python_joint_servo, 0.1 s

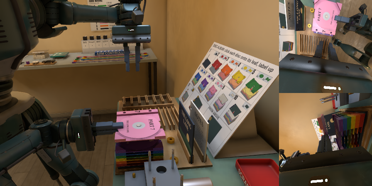R joints 33 27 -98 111 116 72 10, 393 14 115, 93 36 0, 0 1 -100, 0. L joints 79 49 -71 119 91 -90 -3, 399 138 251, 5 -22 -97, -95 -31 2, 18. Torso joints 405. Base. Camera 603 -435 421, -28 88 -39, 96 29 -5
right.servo_j([0.574, 0.477, -1.704, 1.935, 2.032, 1.257, 0.175])
right.gripper.move(0.000)
left.servo_j([1.387, 0.854, -1.238, 2.080, 1.593, -1.570, -0.047])
left.gripper.move(0.018)
torso.move(0.405)
base.move(0.000, 0.000, 0.000)

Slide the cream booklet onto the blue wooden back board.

right.servo_j([0.572, 0.477, -1.705, 1.931, 2.028, 1.257, 0.178])
left.servo_j([1.408, 0.804, -1.272, 2.062, 1.556, -1.623, 0.020])
